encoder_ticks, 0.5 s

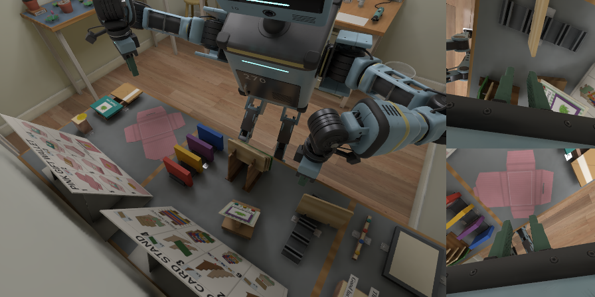R joints 155 76 -93 113 -69 115 73, 382 -409 300, 0 0 -100, -52 -85 0, 28. L joints 133 51 -92 110 101 -95 -35, 478 246 181, 0 -1 -100, 100 -6 0, 22. Torso joints 374. Base. Camera 890 211 785, -54 -29 -79, -44 90 -3
3816,2916,987,3335,1268,3360,2878,28,3557,2633,1003,3299,3196,969,1655,22,374,0,0,2048

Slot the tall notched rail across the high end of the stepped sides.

3812,2918,985,3337,1265,3357,2876,28,3524,2749,1000,3234,3151,964,1513,22,376,0,0,2048
